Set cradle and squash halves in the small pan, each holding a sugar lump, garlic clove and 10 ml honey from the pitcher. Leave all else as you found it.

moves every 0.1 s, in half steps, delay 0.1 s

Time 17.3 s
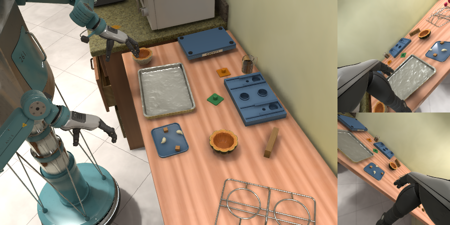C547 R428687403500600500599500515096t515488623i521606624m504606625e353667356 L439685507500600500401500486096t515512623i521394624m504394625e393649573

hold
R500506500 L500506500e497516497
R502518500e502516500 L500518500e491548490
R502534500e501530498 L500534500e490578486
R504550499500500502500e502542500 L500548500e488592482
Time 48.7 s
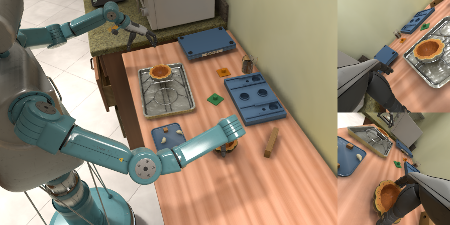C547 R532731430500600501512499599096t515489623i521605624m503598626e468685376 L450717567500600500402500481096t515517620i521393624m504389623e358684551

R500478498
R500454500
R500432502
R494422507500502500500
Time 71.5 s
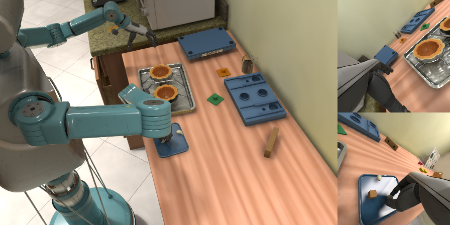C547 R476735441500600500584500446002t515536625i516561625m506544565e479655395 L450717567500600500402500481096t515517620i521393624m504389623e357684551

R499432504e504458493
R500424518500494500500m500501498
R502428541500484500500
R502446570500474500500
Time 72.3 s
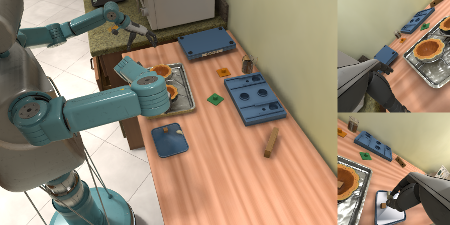C547 R477717466500600499597500474003t515536625i516561625m506545562e477644409 L450717567500600500402500481096t515517620i521392623m504389623e357683551

R504504611502460498500
R504504609502460500500 Li500497498
R505504603502462500500e474502556 Li500497498
R504504589502466498500
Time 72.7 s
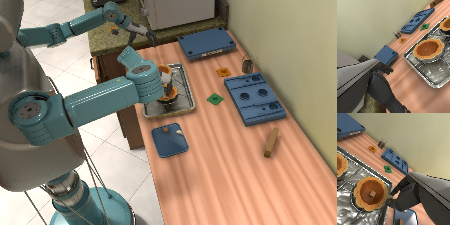C547 R478718488500600499600500502003t515536625i516561625m506545562e472646421 L450717567500600500402500481096t515517620i521393624m504389623e357683551

R503502566502476498500
R502502539502486500500
R503502517
R502502502500498500500
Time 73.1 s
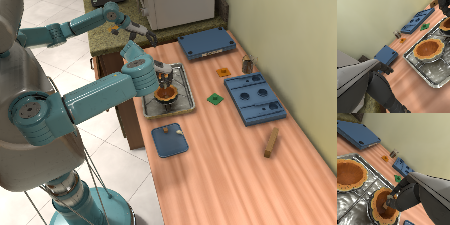C547 R478718498500600500599500514003t515536625i516561625m506545562e469646426 L450717567500600500402500481096t515517620i521393624m504389623e357683551

R500500500
hold
R500502500
R500516498
R501532496502500500500
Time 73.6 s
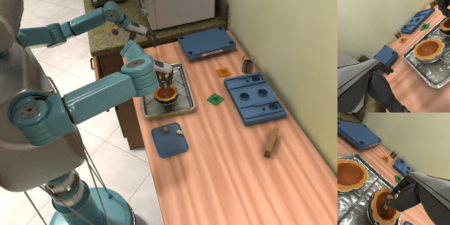C547 R478718498500600500599500514003t515536625i516561625m506545562e469647426 L450717567500600500402500481096t515517620i521393624m504389623e357683551

R502544498
R502548498
R500540500
R498528500
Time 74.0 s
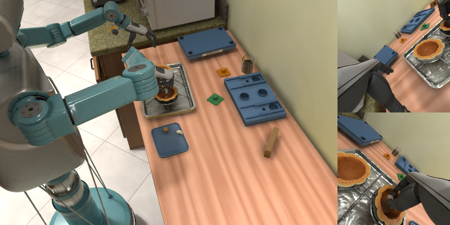C547 R479727498500600500599500514003t515536625i516561625m506545562e468653427 L450717567500600500402500481096t515517620i521393624m504389623e357683551

R500514500e497502504
R500508498
hold
hold
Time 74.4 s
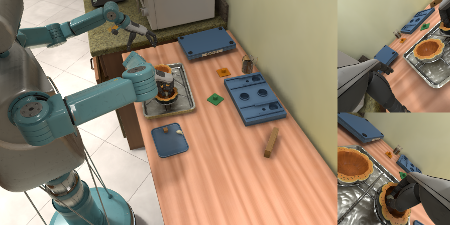C547 R479730498500600501599500514003t515536625i516561625m506545562e468653427 L450717567500600500402500481096t515517620i521393624m504389623e357683551

hold
hold
hold
Rt501507498i501493498
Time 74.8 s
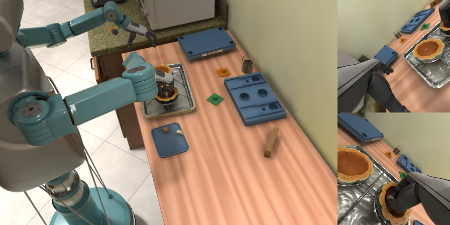C547 R479730498500600501599500514003t515536625i516561625m506545562e468653427 L450717567500600500402500481096t515517620i521393624m504389623e357683551

Rt500502499i500498499
Rt500499500i500501500
Rt500499500i500501500
Rt500498500i500502500
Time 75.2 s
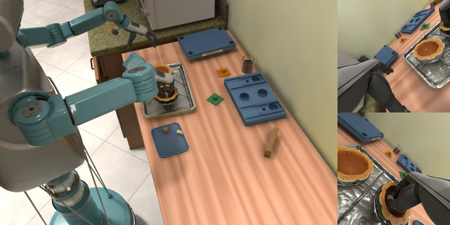C547 R479730497500600501599500514005t515534625i515563625m506545562e468653427 L450717567500600500402500481096t515517620i521393624m504389623e357683551

Rt500498500i500502500
Rt500497500i500503500
Ri500503500
hold
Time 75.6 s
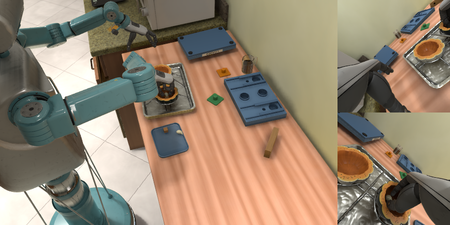C547 R479730497500600501599500514009t515531625i515565625m506545562e468653427 L450717567500600500402500481096t515517620i521393624m504389623e357683551

Ri500502500
hold
hold
R502482500
R502462500
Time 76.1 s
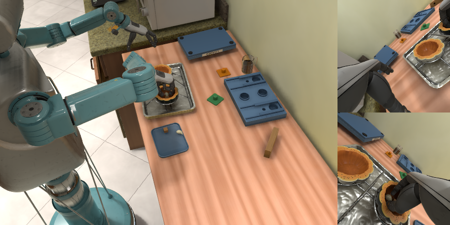C547 R479730497500600501599500514010t515531625i515567625m506545562e468653427 L450717567500600500402500481096t515517620i521393624m504389623e357683551

R499442494500498500500t500498500i500499500m500499502
R498434479i500497500m500499507
R499452445500494500500m500499509e530460445
R501478408498490500500m500500508e537466418
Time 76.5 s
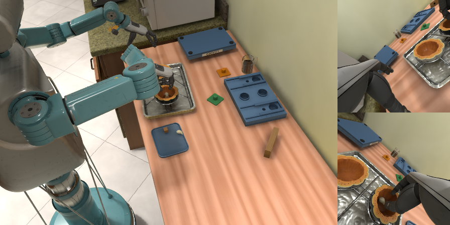C547 R479718495500600501599499515011t515529625i515566625m507544566e472645421 L450717567500600500402500481096t515517620i521393624m504389623e357683551

R501496388498488502500e537472401
R500500384498488502500
R499506387500490502500m500500502
R500516392498490500500
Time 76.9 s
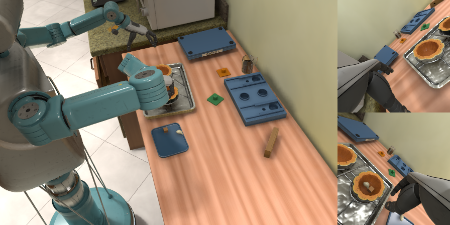C547 R479717472500600500597500524011t515529625i516565625m507544572e479641399 L450717567500600500402500481096t515517620i521393624m504389623e357683551

R500536410498490500500
R500554433e503526447
R499558463500496502500e501526476
R499546485
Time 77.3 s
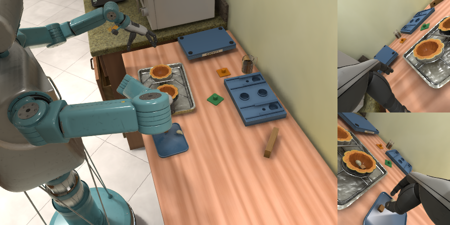C547 R478725455500600500596500529010t515529625i516565625m507544574e480645386 L450717567500600500402500481096t515517620i521393624m504389623e357683551

R501526496
R500510500
hold
hold
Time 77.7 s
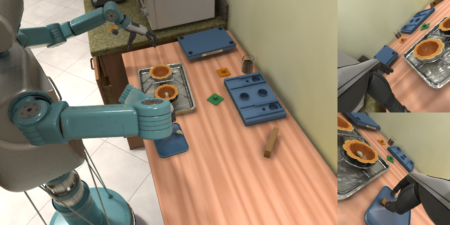C547 R478730454500600500595500530010t515529625i516565625m507544574e480648386 L450717567500600500402500481096t515517620i521393624m504389623e357683551

hold
R500508500500504500500t500497500i499504500
R498516500500508500500
R498526500498510500500t500497500i500503500
R498528500498510498500
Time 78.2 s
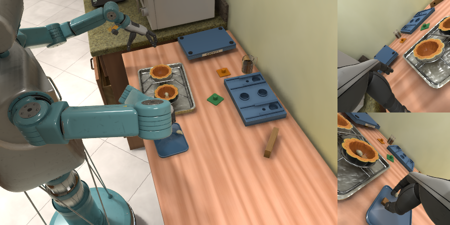C547 R478732454500600500597500526014t515526625i515568625m507544574e480650388 L450717567500600500402500481096t515517620i521393624m504389623e357683551

R498528500
R500522498
hold
R500504500
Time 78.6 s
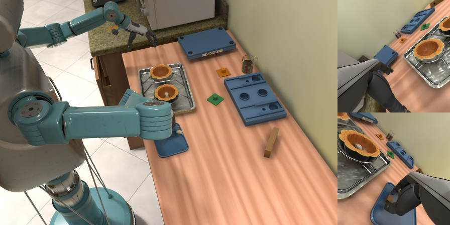C547 R478737454501600499597499523016t515525625i515568625m507544574e479653390 L450717567500600500402500481096t515517620i521393624m504389623e357683551

hold
Li500496498
hold
Rt501507500i500495500
hold
Rt500507500i500495500
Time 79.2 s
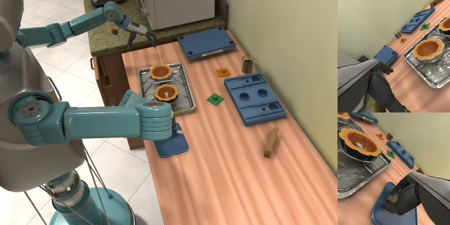C547 R478737454501600499597499523009t515530625i515565626m507544574e479653390 L450717567500600500402500481096t515517620i521393624m504389623e357683551

Rt500506500i500495500
Rt499505500i500495500
Rt500501499i500498499
Rt501505498i501495498m500500499
Rt501509497i501491497m500500497
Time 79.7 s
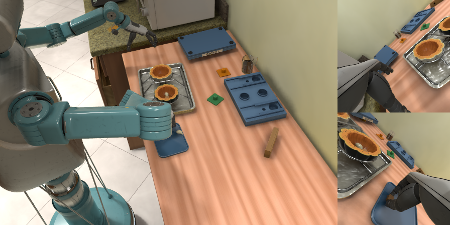C547 R478737454501600499597499523005t515533625i515562626m507544574e479653390 L450717567500600500402500481096t515517620i521393624m504389623e357683551

Rt501511496i501490497
Rm500500497
Rm500500497
Rm500500497
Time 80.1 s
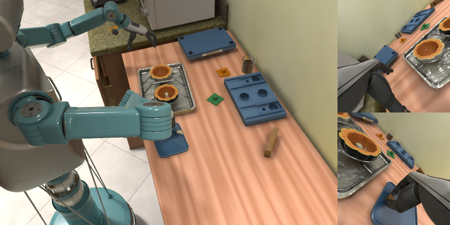C547 R478737454501600499597499523003t515534624i515561625m507544571e479653390 L450717567500600500402500481096t515517620i521393624m504389623e357683551

Rm500500497
hold
Ri502490497m500500497
R500496500
R500484500
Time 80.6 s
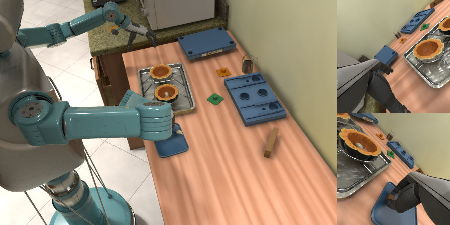C547 R478737454501600499597499523003t515535624i516561625m507544566e479653390 L450717567500600500402500481096t515517620i521393624m504389623e357683551

R500466500m500500497e503474495
R500446502e504458491
R501430506
R499426522500494502500
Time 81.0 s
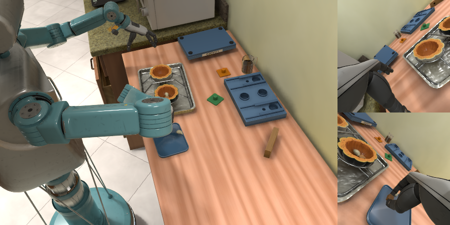C547 R478727454501600500597499523003t515535624i516561625m507544563e480646388 L450717567500600500402500481096t515517620i521393624m504389623e357683551

R497432542500488502500
R498454571500482500500e498470540
R497476593500476500500e493484566
R494494607500472500500e491496572
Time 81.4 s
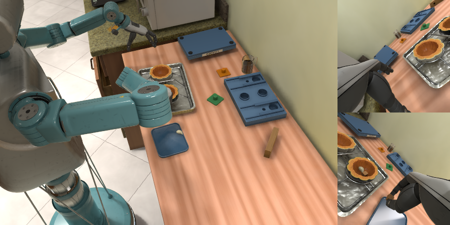C547 R478716470500600499593500537003t515535624i516561625m507544563e479641396 L450717567500600500402500481096t515517620i521393624m504389623e357684551

R493500611502470500500e487504575
R494504609502470500500e482508576
R498502610502472500500
R496504609502472500500
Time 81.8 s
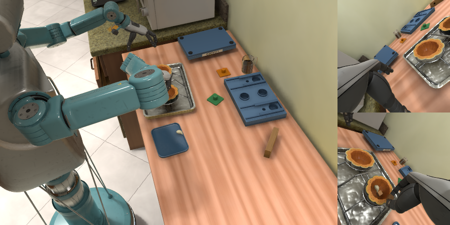C547 R477717490500600499585500553003t515535624i516561625m507544563e476641412 L450717567500600500402500481096t515517620i521393624m504389623e357683551

R496504609502470500500
R495502611502470500500
R494504609502470500500e460518575
R495504605502472498500
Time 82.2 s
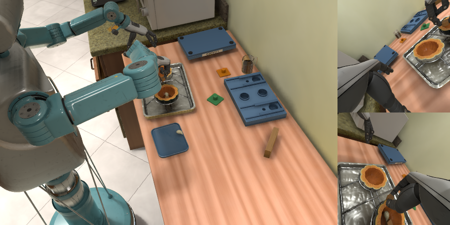C547 R475717513499600499572501570003t515535624i516561625m507544563e468646427 L450717567500600500402500481096t515517620i521393624m504389623e357683551

R497502595502474498500
R497502575502480498500e459542549
R500502549502488498500e471540533
R501504523502494500500e485526515
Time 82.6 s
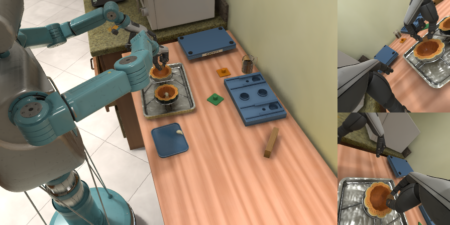C547 R475717529500600500561500579003t515535624i516561625m507544563e460653438 L450717567500600500402500481096t515517620i521393624m504389623e357683551

hold
hold
R500502500
hold
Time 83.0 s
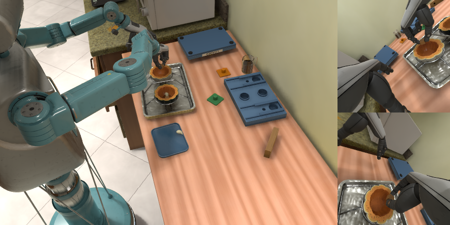C547 R475718530499600501560500580003t515535624i516561625m507544563e459654438 L450717567500600500402500481096t515517620i521393623m504389623e357683551

hold
R498516498498500498500
R498534498e494532501
R498548500e490548500
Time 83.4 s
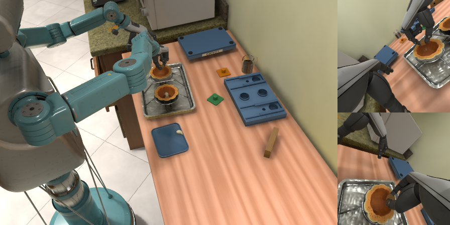C547 R474721530500600500560500580003t515535624i516561625m507544563e459656439 L450717567500600500402500481096t515517620i521393623m504389623e357683551

R500550500e487550501
R500542500e489538502
R500530498e492528500
R500514500t501509498m500501500e496514501
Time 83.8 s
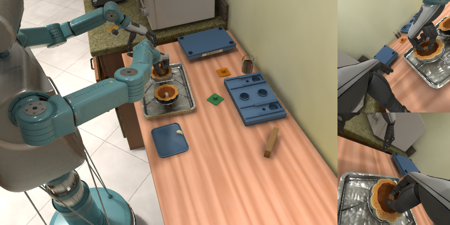C547 R474730530500600500560500580003t515535624i516561625m507544563e456665439 L450717567500600500402500481096t515517620i521393623m504389623e357683551

R500504500
hold
hold
Rt501507498i501492498
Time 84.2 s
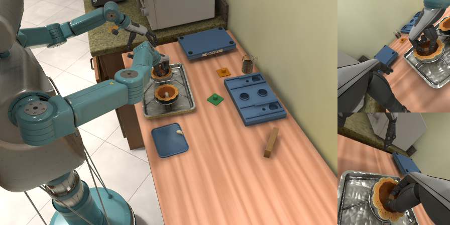C547 R474730530500600500560500580004t515534624i516561625m507545563e456665439 L450717567500600500402500481096t515517620i521392623m504389623e357683551

Rt500502499i500497499
Rt500499500i500501500
Rt500499500i500501500
Rt500499500i500502500
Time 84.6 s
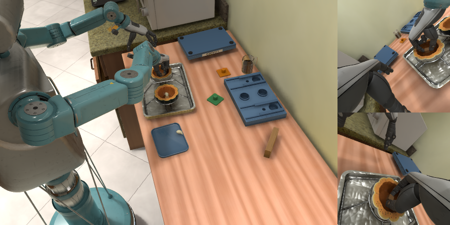C547 R474730530500600500560500580006t515533624i516563625m507545563e456665439 L450717567500600500402500481096t515517620i521392623m504389623e357683551

Rt500498500i500502500
Rt500498500
Ri500502500
hold
hold
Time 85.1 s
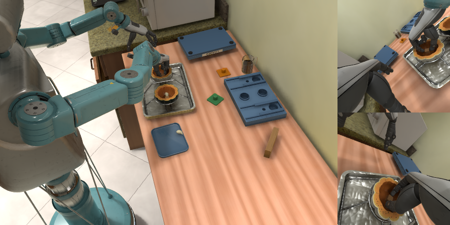C547 R474730530500600500560500580009t515531624i516565625m507545563e456665439 L450717567500600500402500481096t515517620i521392623m504389623e357683551

hold
R500482500e504498499
R500462498e509494494
R502440492498498500500t500499500i500499500m500499504e520480484
R504434478498494500500t500498500m500498507
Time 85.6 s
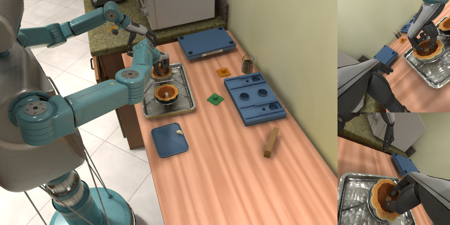C547 R474725530500600500560500580010t515531624i516565625m507545563e458663437 L450717567500600500402500481096t515517620i521392623m504389623e357683551

R514452444500484500500m499498508
R521478406500474500500i499500500m500498504
R525494387500468502500m500499503
R524500382500466502500m500500502e556494377
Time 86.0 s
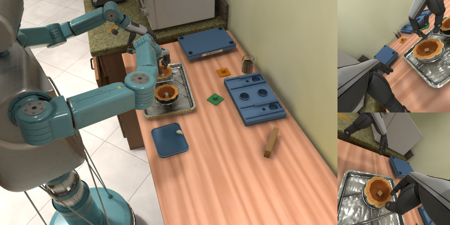C547 R478716516501600500549499587010t515529624i515565625m507542571e471661418 L450717567500600500402500481096t515517620i521392623m504389623e357683551

R524502384500466502500
R524500384498466502500
R526502383498466502500m500501501
R526502383500466502500m500501501
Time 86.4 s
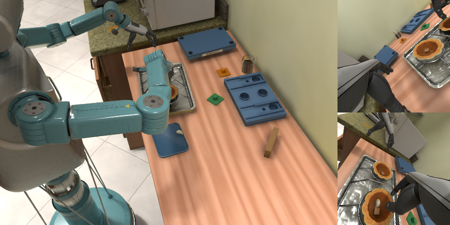C547 R483716492501600500526500596010t515529624i515565625m507542572e478660393 L450717567500600500402500481096t515517620i521392623m504389623e357683551

R526502385500466502500m500501501
R524502384500466502500m500501501
R523506386498466502500e487490405
R525514391498468502500e484494419
